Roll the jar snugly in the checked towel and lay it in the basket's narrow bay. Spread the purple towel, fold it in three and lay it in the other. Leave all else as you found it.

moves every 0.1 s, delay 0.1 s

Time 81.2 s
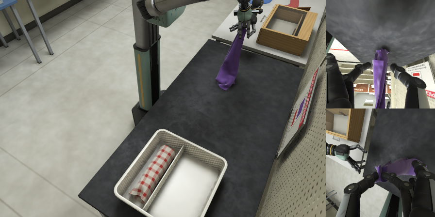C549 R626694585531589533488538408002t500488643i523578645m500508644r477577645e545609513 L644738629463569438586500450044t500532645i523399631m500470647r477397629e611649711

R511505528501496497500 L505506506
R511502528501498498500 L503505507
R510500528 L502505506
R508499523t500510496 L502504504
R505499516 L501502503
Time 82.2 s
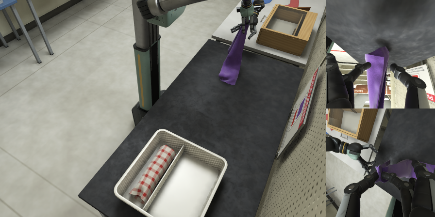C549 R634696604532587536494540408002t500488644i523578645m500508644r477577645e556614528 L648743633464570438586500450044t500532645i523399631m500470647r477397629e613650709

hold
hold
hold
hold
hold
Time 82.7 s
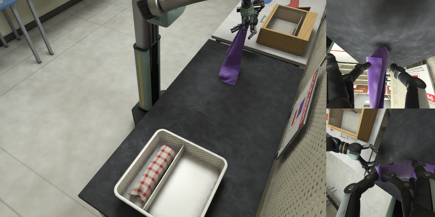C549 R635696604532587536495540408002t500488644i523578645m500508644r477577645e556614528 L648743633464570438586500450044t500532645i523399631m500470647r477397629e613650709

hold
hold
hold
hold
hold
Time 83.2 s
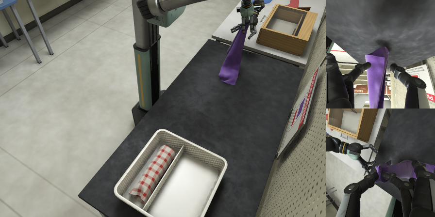C549 R635696604532587536495540408002t500488644i523578645m500508644r477577645e556614528 L648743633464570438586500450044t500532645i523399631m500470647r477397629e613650709

hold
hold
hold
hold
hold
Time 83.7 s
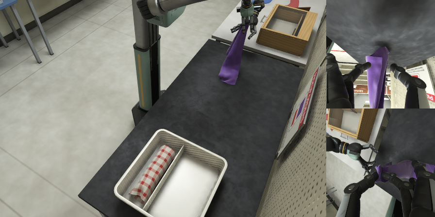C549 R635696604532587536495540408002t500488644i523578645m500508644r477577645e556614528 L648743633464570438586500450044t500532645i523399631m500470647r477397629e613650709

hold
hold
hold
hold
hold
